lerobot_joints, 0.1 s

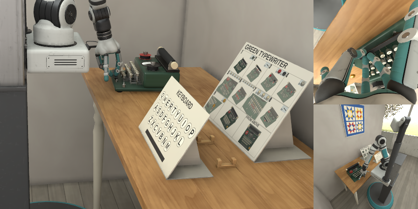R joints -52 15 145 -48 17 102, 310 234 57, 26 -2 -97, 96 -8 26, 5, tips 0 -10 147, 113 -37 129, 7 8 147, -7 9 147, -113 -37 129. Torso joints 669. Base. Camera -42 -1616 580, 27 91 -33, 96 -26 7
{"j1.pos": -52.0, "j2.pos": 14.7, "j3.pos": 145.4, "j4.pos": -48.1, "j5.pos": 16.7, "j6.pos": 102.5, "grip.pos": 3, "thumb_x.pos": 0.0, "thumb_y.pos": -10.3, "thumb_z.pos": 146.9, "index_x.pos": 113.3, "index_y.pos": -36.8, "index_z.pos": 128.7, "middle_x.pos": 7.2, "middle_y.pos": 7.9, "middle_z.pos": 147.1, "ring_x.pos": -6.8, "ring_y.pos": 8.5, "ring_z.pos": 146.6, "little_x.pos": -113.4, "little_y.pos": -36.7, "little_z.pos": 128.6, "t1.pos": 668.9, "forward.pos": 0.0, "left.pos": 0.0, "turn_left.pos": 0.0}

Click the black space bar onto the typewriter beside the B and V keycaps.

{"j1.pos": -51.8, "j2.pos": 15.2, "j3.pos": 145.2, "j4.pos": -48.6, "j5.pos": 16.4, "j6.pos": 102.8, "grip.pos": 3, "thumb_x.pos": 0.0, "thumb_y.pos": -10.2, "thumb_z.pos": 146.8, "index_x.pos": 113.2, "index_y.pos": -36.4, "index_z.pos": 128.8, "middle_x.pos": 6.1, "middle_y.pos": 8.3, "middle_z.pos": 147.0, "ring_x.pos": -5.7, "ring_y.pos": 8.2, "ring_z.pos": 146.4, "little_x.pos": -113.6, "little_y.pos": -36.7, "little_z.pos": 128.9, "t1.pos": 668.6, "forward.pos": 0.0, "left.pos": 0.0, "turn_left.pos": 0.0}
